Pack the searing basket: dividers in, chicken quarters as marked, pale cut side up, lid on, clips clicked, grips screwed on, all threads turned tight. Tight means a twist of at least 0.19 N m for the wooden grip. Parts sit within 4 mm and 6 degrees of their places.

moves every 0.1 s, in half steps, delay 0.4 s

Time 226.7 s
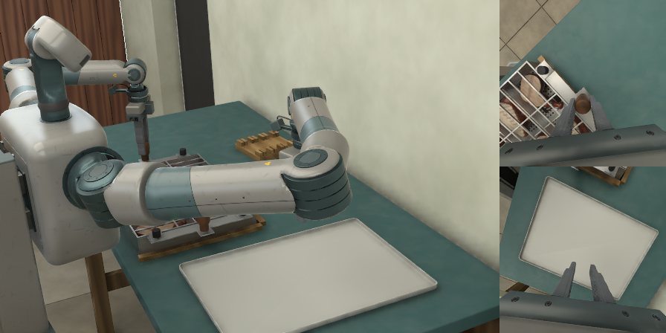C524 R523688594500600500578500563034e520626509 L404713768500600500514500599034e320641753

R426500556500398500500e523492566
R420500560500388500500e523492577
R418500561500384500500e523494583
R415498562500384500500e522496591
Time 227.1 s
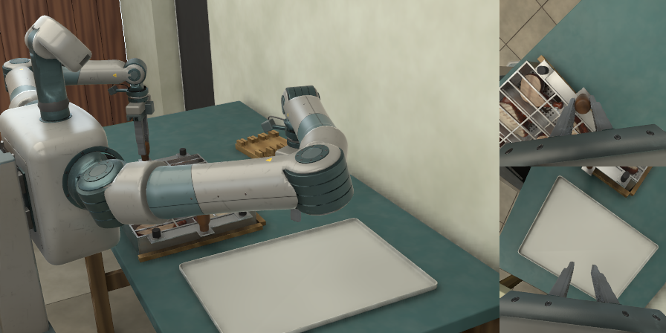C524 R519687598500600500563500578042e521625512 L404713768500600500514500599034e320641753

R415498562501384503500e519496594
R417498563501384503500
R418500561501384503500
R418500561500384500500
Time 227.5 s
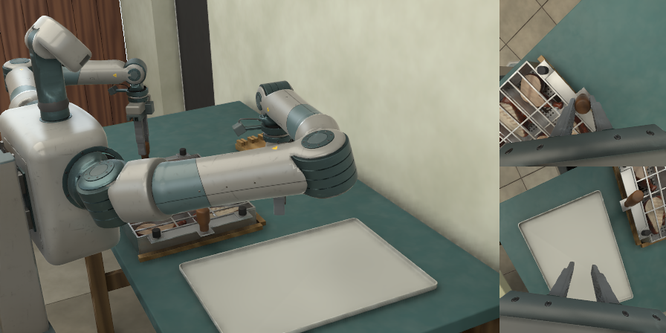C524 R506688608501600500502500600042e524623524 L404713768500600500514500599034e320641753

R418500561500386500500e506502611
R417498563500386500500e501502613
R417498563501384503500e495504613
R418498561501384503500e490510614
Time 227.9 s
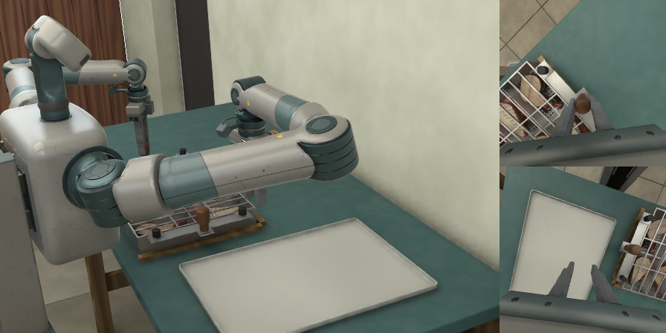C524 R492688619500600500438500579042e528623540 L404713768500600500514500599034e320641753

R418498561502384501500e486512614
R418502559502386501500e481518615
R424514557500392500500e478524611
R432528552500404500500
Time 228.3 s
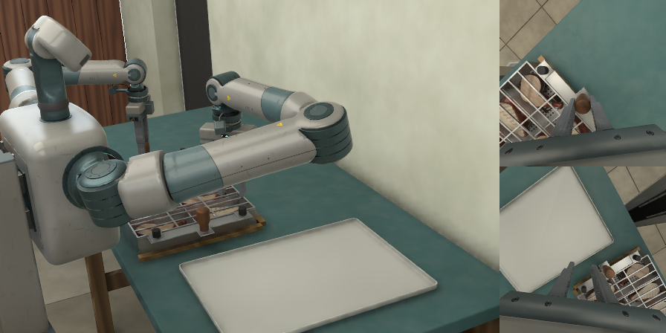C524 R476688632500600499401500514042e527623565 L404713768500600500514500599034e320641753

R448548536500428500500
R466558522502452501500
R484552509502476501500
R493538502502490501500
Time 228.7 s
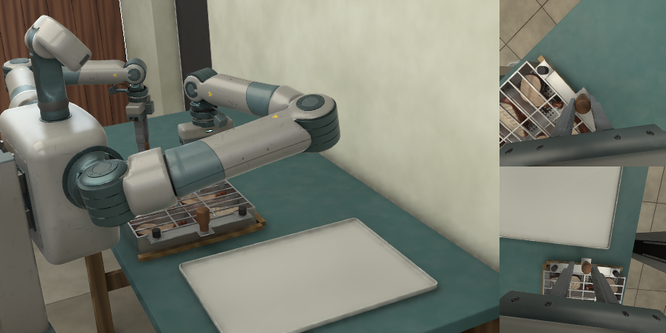C524 R464689641500600499410500457042e525625579 L404713768500600500514500599034e320641753

R496520499
hold
hold
hold
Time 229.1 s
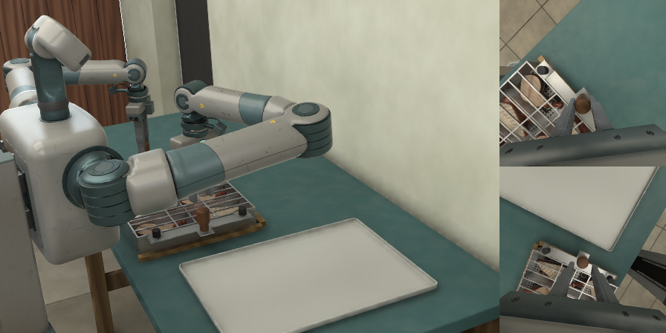C524 R459698645500600499425500434042e523633590 L404713768500600500514500599034e320641753

hold
hold
R501498496
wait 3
R501512498
R501526498
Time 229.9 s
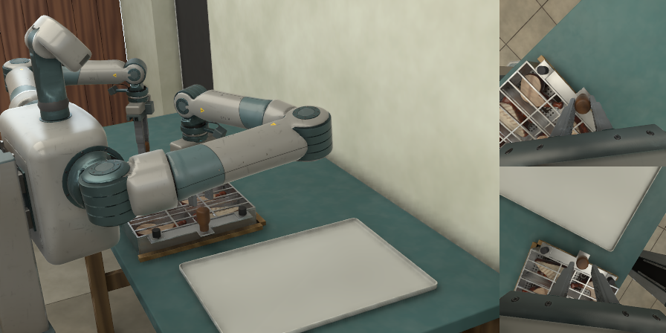C524 R458700645500600500425500434042e523635590 L404713768500600500514500599034e320641753

R501542496
R501548496
R501550498
R499548497e502534501
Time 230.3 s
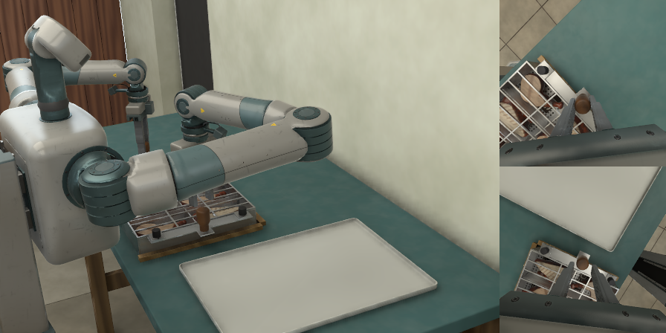C524 R459700645500600500425500434042e523635590 L404713768500600500514500599034e320641753

R499538497e499524502
R499528497e499518502
Re500512500
hold
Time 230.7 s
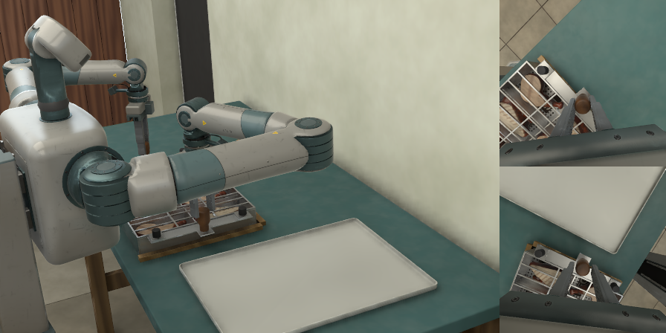C524 R459709645500600500425500434042e523641590 L404713768500600500514500599034e320641753

hold
hold
R499498497500546500487 L499504497500546500500
R499498497500592500500 L499504497500592500500
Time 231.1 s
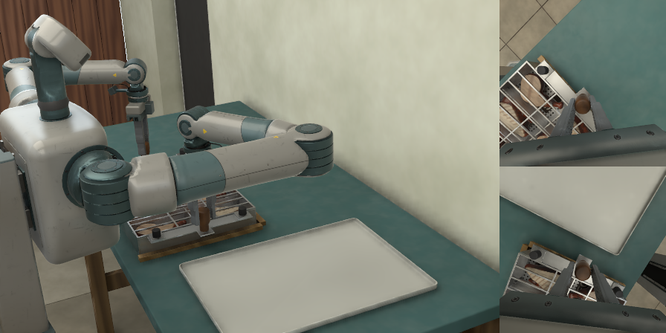C524 R459713645500600500425500434042e523645590 L404713768500600500514500599034e320641753

R499500497500628500500e500500500 L499504497500630500500
R499500497500638500500 L499502497500640500500
R499500497500640500500 L499502497500642500500
R501500498500642500500e501496498 L499502497498642499500
R501500498500642500500 L499502497498642499500
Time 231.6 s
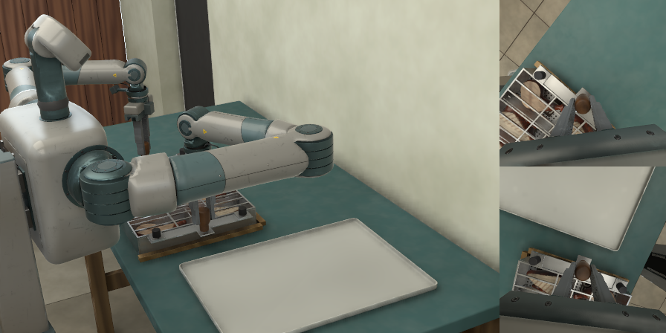C524 R459713645500600500413500451034e523645590 L404713768500600500535500594034e320641753

R501500498500642500500 L499502497498642499500
R501498498500642500500 L499502497500644500500
R501498498500642500500 L499502497500644500500
R501498498500642500500e499496502 L499502497500644500500e504502500
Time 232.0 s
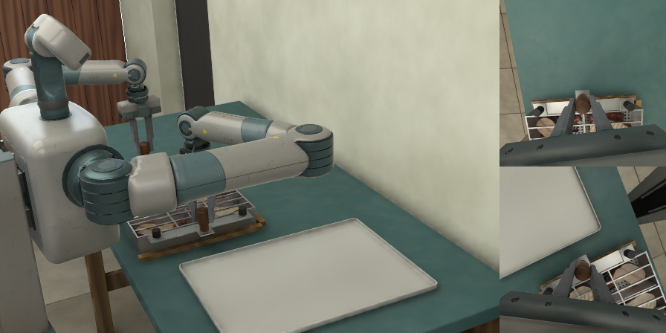C524 R459713645500600500408500540034e524644590 L404713768500600500596500529034e320641753

R501498498500642500500 L497502497500642500500
R501498496500642500500 L497502497498642499500e501496498
R501498496500642500500 L497502497498642499500
R501498496498642499500 L497502497498642499500
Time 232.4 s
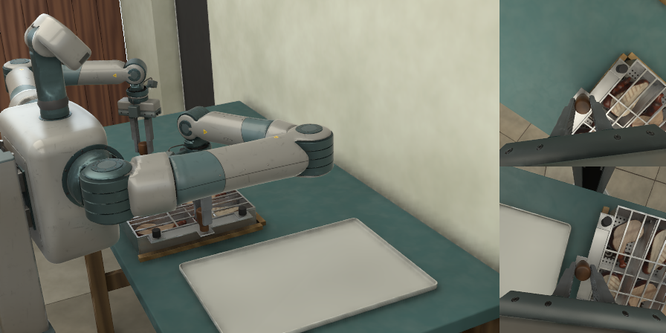C524 R459713645499600500458500591034e524645590 L404713768500600500591500457034e321641753

R501498496498640499500 L497502497500642500500
R501498496498640499500e499492502 L497502497500642500500
R501498496498642499500 L496502499500644500500e506498500
R501498496498642499500 L496502499500644500500
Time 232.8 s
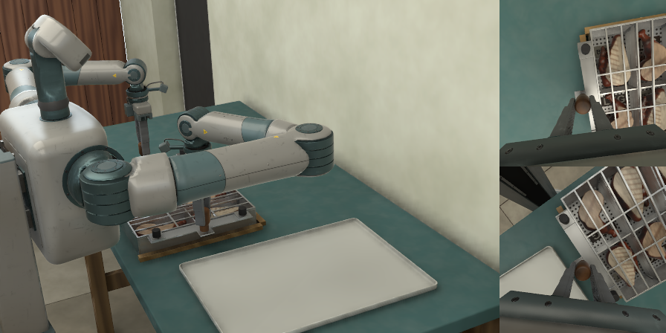C524 R459713645499600501539500592034e524644590 L404713768500600500530500404034e320641753

R500498496498642499500 L496502499499642502500
R500498496500642500500 L496502499499642502500
R500498496500642500500 L496502499500642500500
R500498496500642500500 L498502499500642500500
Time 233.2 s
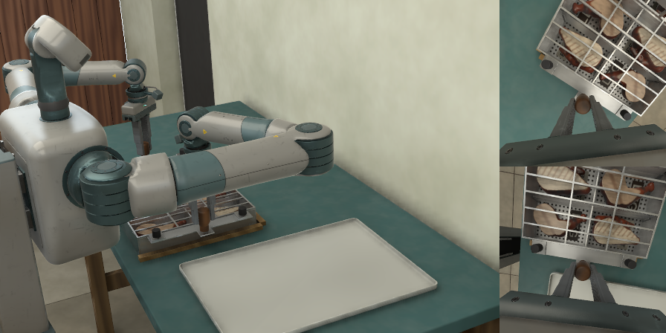C524 R459713645500600500594500533034e524644590 L404713768501600500449500414034e320642753

R500498496500640500500 L498502499500642500500e506494500
R500498496500640500500e500498500 L498502499502642501500
R500498496500642500500 L498502499502644501500
R499498497500642500500e500494500 L498502499500644500500
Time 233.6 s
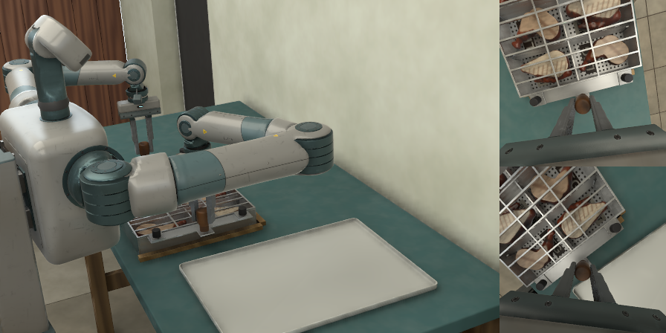C524 R459714645500600500582500443034e523644590 L404713767500600499401500490034e320642753

R499498497500634500500 L498502499500636500500e504500500
R499498497500594500500 L498502499500596500500
R499498497500550500500
L499500497500518500500
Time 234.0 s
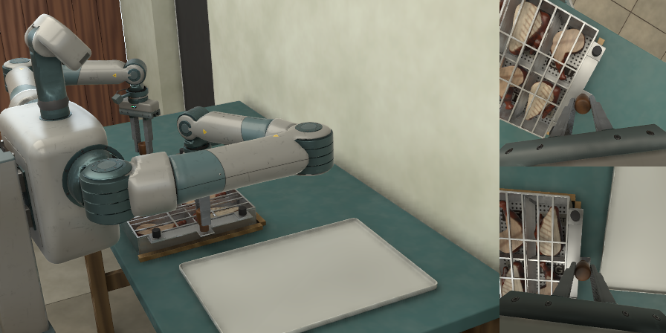C524 R459714645500600500524500403034e524644590 L404713768500600500419500558034e320640753

hold
hold
hold
R499498497500454500510 L499502497500454500510
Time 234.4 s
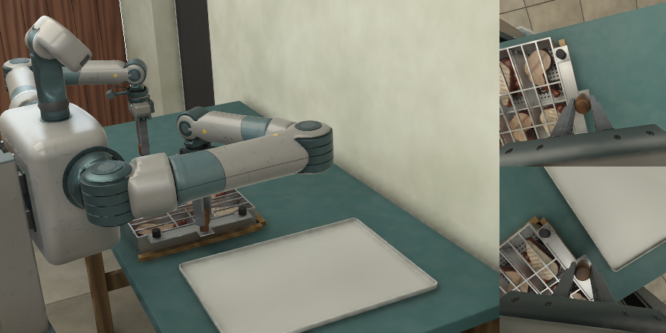C524 R459714645500600500463500407034e523643590 L404713768500600500469500595034e321641753

R499498497500408500508 L499502497500408500508
R499498497500372500500 L499500497500370500500
R499498497500362500500 L499496497502360501500
R500498496500360500500e500500500 L499496497502358501500
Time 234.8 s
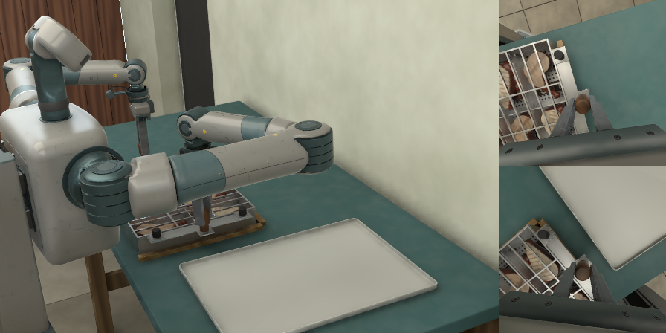C524 R459714645500600500462500407034e523643590 L404713768499600500470500595034e321641753

R500498496500358500500 L500496496502360501500
R499498497500358500500 L501498498500360500500
R499498497500358500500 L501498498500360500500
R499500497500358500500e500502500 L499498497500358500500e504494500
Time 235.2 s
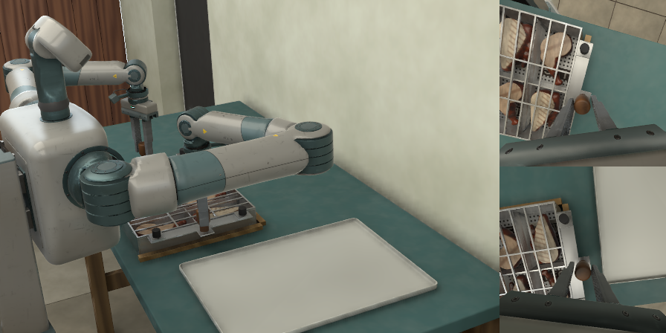C524 R459713645500600500523500403042e523644590 L404714768500600500420500560042e320641753

R501500498500358500500 L500496496502358501500
R499500497500360500500 L500496496502358501500
R499498497500360500500 L500498496502358501500
R499498497499360502500 L499498497500358500500
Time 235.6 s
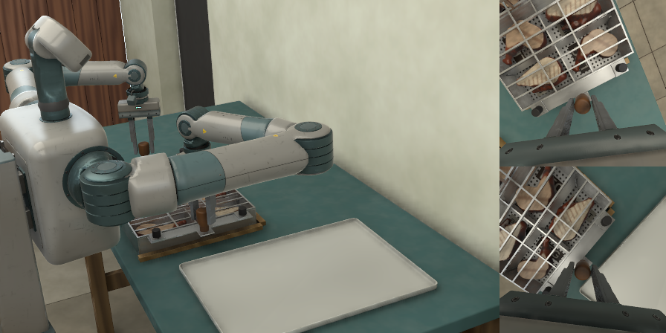C524 R459713645500600500592499461042e523644591 L404714768500600499404499471042e320642753

R499498497499358502500e504500495 L499498497501358498500
R500498496500358500500 L499498497501360498500
R500498496502358501500 L499498497502360501500
R499500497502358501500 L499496497502360501500
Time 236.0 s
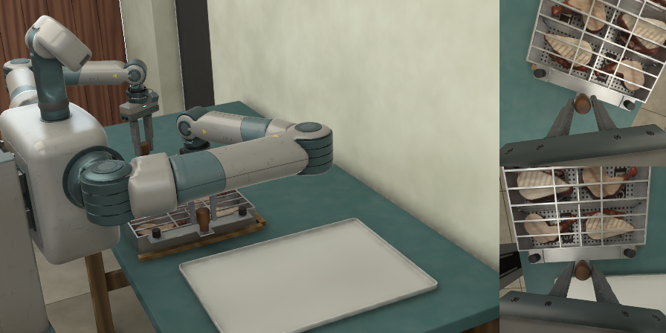C524 R459713645501600500591499541042e523644591 L404714768500600500457500410042e320641753

R499500497500358500500 L501496498502358501500
R501500498500358500500 L501498498500358500500
R499498497500360500500e500500500 L499498497500358500500
R499498497500360500500 L497498497500358500500
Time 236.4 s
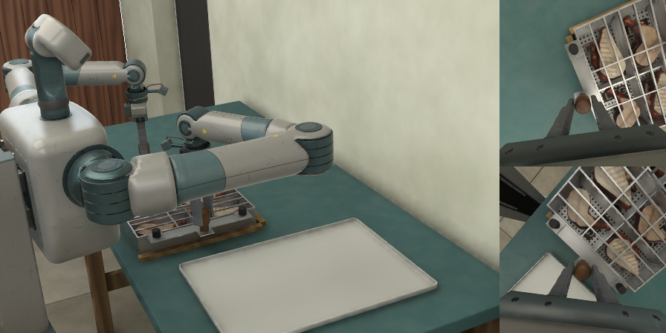C524 R459713645500600500540500592042e524644590 L404714768500600500528500404042e320641753

R500498496500360500500 L499496497502358501500
R500498496500358500500 L499496497502358501500
R500498496500358500500e499498502 L499498497500360500500
R499498497500358500500 L500498496500360500500
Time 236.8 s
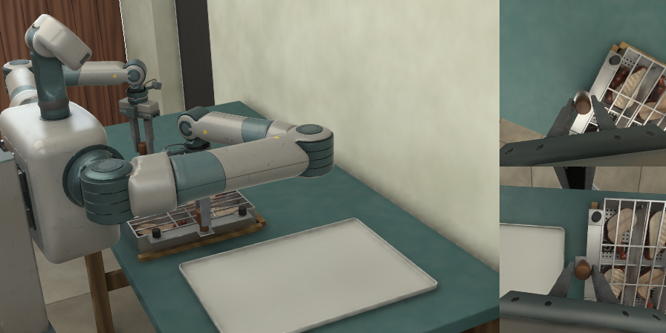C524 R459714645500600500459500591042e524645590 L404714768500600500590500456042e320642753

R499498497500358500500 L499498497500360500500
R499500497500358500500 L499498497500358500500
R499500497500366500500 L499498497500366500500
R499498497502406501500 L500496496500404500500
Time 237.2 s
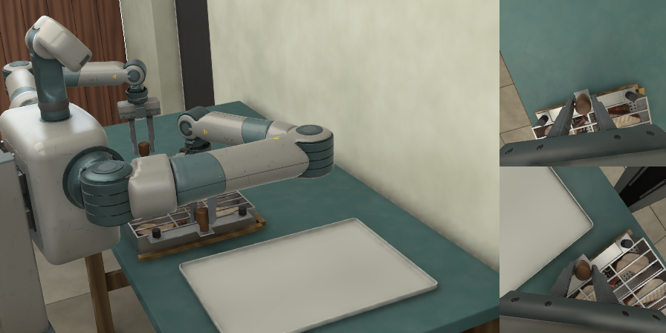C524 R459713645499600500402500521042e524645590 L404714768500600500589500546042e320642753

R499498497502450501500 L500498496
Le510486502
L499496497500496500500
Le508484503
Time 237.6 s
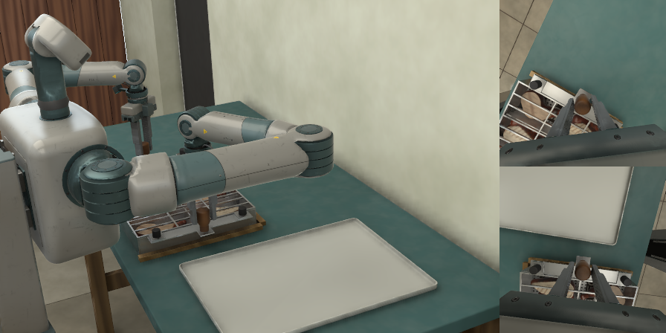C524 R459713645500600499417499444042e523645590 L404714768500600500528500596042e320643753

L499498497
hold
hold
hold
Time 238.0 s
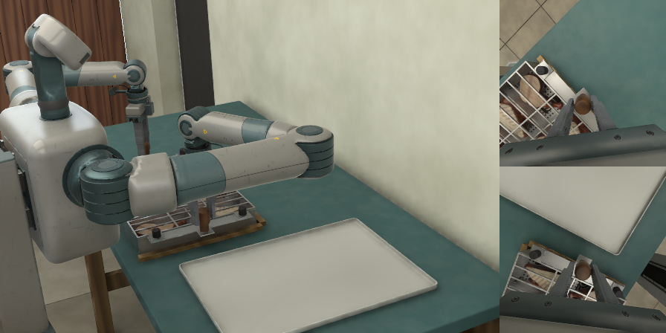C524 R459713645499600500426499433042e524646590 L404714768500600500514500599042e320642753

hold
R499498497501546498487 L499496497500546500487
R499500497501592498500 L499496497500594500500
R499500497500628500500 L499496497500630500500
R499500497500638500500 L499496497500638500500
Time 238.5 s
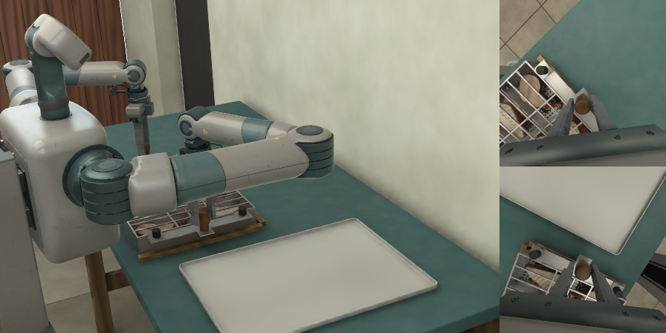C524 R459713645499600500425499433042e524646590 L404714768500600500514500599042e320642753

R499498497500642500500e499496502 L499496497500640500500
R499498497500642500500 L499496497500642500500
R499498497500642500500 L499496497500642500500
R499498497500642500500 L499496497500642500500
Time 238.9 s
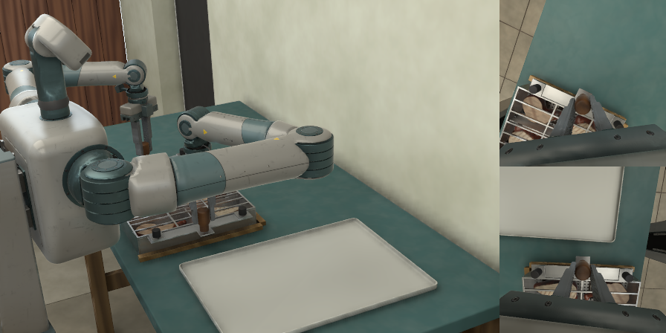C524 R459713645500600500402500479034e524646590 L404714768500600500561500579034e320642753

R501498498500642500500 L499496497500642500500e504496500
R501498498500642500500 L499496497500642500500
R501498498500642500500 L497496497500642500500
R501498496500642500500 L497496497500640500500
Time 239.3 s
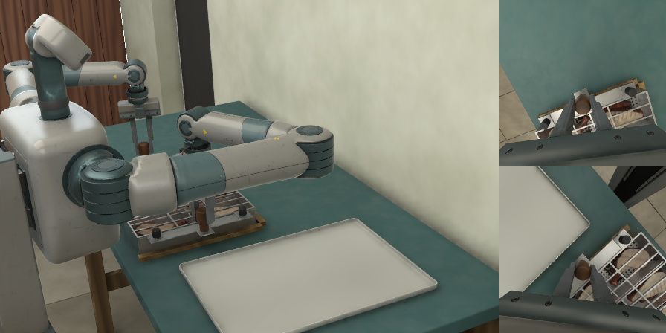C524 R459713645500600500419500558034e524646590 L404714768500600500600500508034e320643753

R501498496500642500500e497496503 L497496497500640500500
R501498496500640500500 L497496497498640499500e504496500
R501498496498640499500 L497496497498642499500
R501498496498642499500 L497496497500642500500
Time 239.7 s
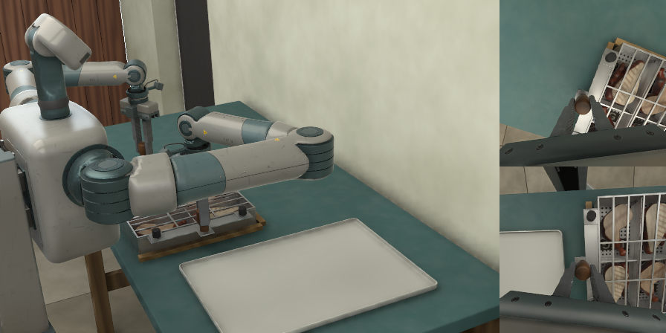C524 R459713645500600500488500599034e524646590 L404714768500600500573500431034e320642753

R501498496498642499500 L497496497500642500500
R501498496498642499500 L497496497499642502500
R500498496500642500500 L496496499499642502500
R500498496500642500500e499496502 L496496499499642502500
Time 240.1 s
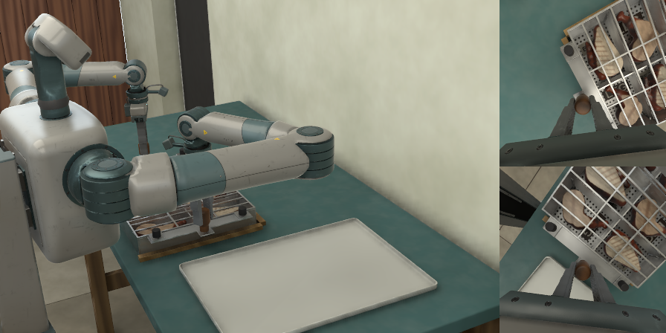C524 R459714645500600501565500576034e524646590 L404714768501600500498500400034e320642753

R500498496500642500500 L496496499500640500500
R500498496500640500500 L496496499500640500500
R500498496500642500500 L496496499500640500500
R500498496500642500500 L498496499502642501500
